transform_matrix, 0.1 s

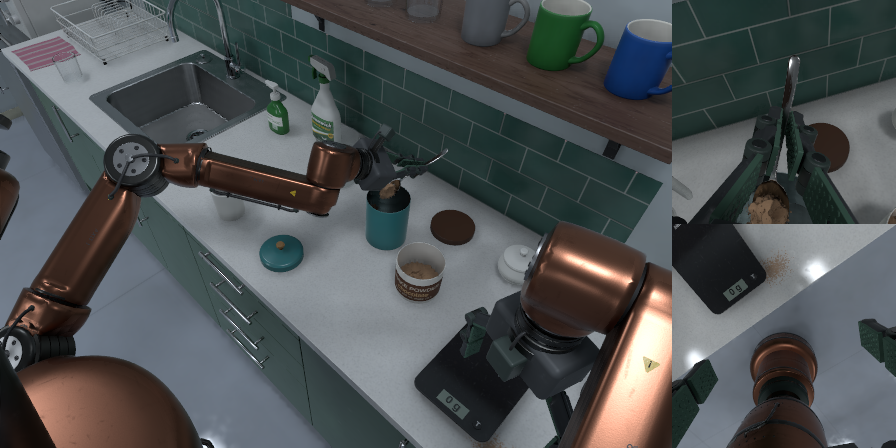R 538 -390 1227, 0 1 -100, -34 -94 -1, 138. L 921 48 1132, 87 -15 -47, -34 -86 -37, 7. Camera 219 -429 1824, 47 50 -73, 72 -70 -2
right matrix: 0.940 -0.342 0.002 0.538 -0.342 -0.940 0.006 -0.390 0.000 -0.006 -1.000 1.227; gripper: 0.138
left matrix: 0.348 -0.343 0.873 0.921 -0.479 -0.865 -0.149 0.048 0.806 -0.367 -0.465 1.132; gripper: 0.007

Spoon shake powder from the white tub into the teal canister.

right matrix: 0.940 -0.342 0.003 0.539 -0.342 -0.940 0.005 -0.389 0.001 -0.005 -1.000 1.227
left matrix: 0.177 -0.289 0.941 0.904 -0.371 -0.905 -0.208 0.057 0.912 -0.312 -0.267 1.139; gripper: 0.000
